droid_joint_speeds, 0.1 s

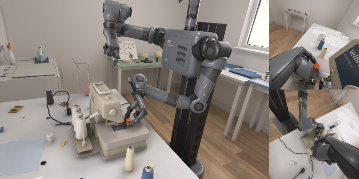R joints 84 52 -53 108 98 -101 -30, 520 -89 1123, 22 -52 -83, -16 82 -55, 0, tips 35 77 95, 30 110 121, 6 40 65, -13 38 60. L joints 3 0 -36 102 -51 -104 155, 509 169 867, 74 15 -65, 35 -92 19, 6, tips 17 -31 123, 25 -62 125, 6 -45 64, -14 -43 56. Torso joints 643. Base. Camera 849 767 1312, -47 -79 -38, -87 49 6

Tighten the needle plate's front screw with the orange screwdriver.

[0.01, -0.02, -0.01, -0.01, 0.00, -0.01, 0.01, 1.00, 0.000, 0.000, 0.000, 0.000, 0.000, 0.000, 0.000, 0.000, 0.000, 0.000, 0.000, 0.000, 0.34, 0.02, -0.05, -0.29, 0.22, -0.52, 0.48, 1.00, 0.000, 0.000, 0.000, 0.000, 0.000, 0.000, 0.000, 0.000, 0.000, 0.000, 0.000, 0.000, -0.001, 0.000, 0.000, 0.00]
